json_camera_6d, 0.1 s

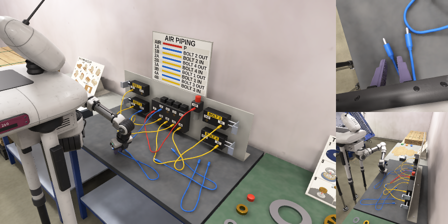R -283 221 1385, -33 65 68, 73 -29 62, 23. Base. Camera 1705, 4 -89 -46
{"arm": {"position": [-0.283, 0.221, 1.385], "rotation": [-0.603, -0.700, 0.383, 0.728, -0.286, 0.623], "gripper": 0.023}, "base": [0.000, 0.000, 0.000]}

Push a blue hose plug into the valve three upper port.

{"arm": {"position": [-0.283, 0.220, 1.385], "rotation": [-0.602, -0.699, 0.386, 0.727, -0.281, 0.626], "gripper": 0.023}, "base": [0.000, 0.000, 0.000]}
